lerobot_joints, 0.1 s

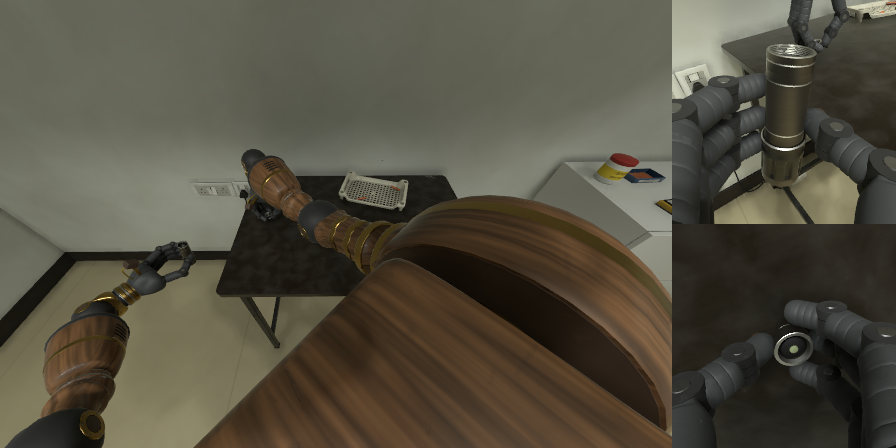R joints 56 8 36 5 -92 -36, 728 -323 42, 2 0 -100, 87 50 2, 21, tips 0 -15 143, 23 10 144, 0 24 148, -23 10 144. L joints 48 -3 24 87 -73 -28, 725 -24 85, 23 -97 -10, -96 -21 -18, 21, tips 0 21 144, 23 -18 146, 0 -18 146, -23 -20 146. Torso joints 683. Camera 106 -57 671, 47 -48 -74, -71 -70 0
{"right_j1.pos": 56.3, "right_j2.pos": 7.7, "right_j3.pos": 36.4, "right_j4.pos": 4.6, "right_j5.pos": -91.8, "right_j6.pos": -36.0, "right_grip.pos": 17, "right_thumb_x.pos": 0.0, "right_thumb_y.pos": -14.9, "right_thumb_z.pos": 142.7, "right_index_x.pos": 23.0, "right_index_y.pos": 9.7, "right_index_z.pos": 143.7, "right_middle_x.pos": 0.0, "right_middle_y.pos": 24.1, "right_middle_z.pos": 147.6, "right_ring_x.pos": -23.0, "right_ring_y.pos": 10.0, "right_ring_z.pos": 143.5, "left_j1.pos": 47.9, "left_j2.pos": -2.9, "left_j3.pos": 23.9, "left_j4.pos": 87.5, "left_j5.pos": -72.9, "left_j6.pos": -27.8, "left_grip.pos": 17, "left_thumb_x.pos": 0.0, "left_thumb_y.pos": 20.6, "left_thumb_z.pos": 144.2, "left_index_x.pos": 23.0, "left_index_y.pos": -18.2, "left_index_z.pos": 146.3, "left_middle_x.pos": 0.0, "left_middle_y.pos": -18.2, "left_middle_z.pos": 146.2, "left_ring_x.pos": -23.0, "left_ring_y.pos": -19.5, "left_ring_z.pos": 146.4, "t1.pos": 683.1}

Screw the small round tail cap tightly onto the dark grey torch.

{"right_j1.pos": 50.9, "right_j2.pos": 6.6, "right_j3.pos": 48.8, "right_j4.pos": 4.8, "right_j5.pos": -95.0, "right_j6.pos": -44.0, "right_grip.pos": 5, "right_thumb_x.pos": 0.0, "right_thumb_y.pos": -4.4, "right_thumb_z.pos": 139.2, "right_index_x.pos": 23.0, "right_index_y.pos": 8.9, "right_index_z.pos": 143.6, "right_middle_x.pos": 0.0, "right_middle_y.pos": 4.5, "right_middle_z.pos": 141.5, "right_ring_x.pos": -23.0, "right_ring_y.pos": 9.3, "right_ring_z.pos": 143.5, "left_j1.pos": 47.6, "left_j2.pos": -2.9, "left_j3.pos": 24.6, "left_j4.pos": 87.4, "left_j5.pos": -72.9, "left_j6.pos": -27.5, "left_grip.pos": 5, "left_thumb_x.pos": 0.0, "left_thumb_y.pos": -10.6, "left_thumb_z.pos": 128.0, "left_index_x.pos": 23.0, "left_index_y.pos": 0.2, "left_index_z.pos": 139.3, "left_middle_x.pos": 0.0, "left_middle_y.pos": -1.0, "left_middle_z.pos": 139.3, "left_ring_x.pos": -23.0, "left_ring_y.pos": -1.2, "left_ring_z.pos": 139.9, "t1.pos": 683.1}
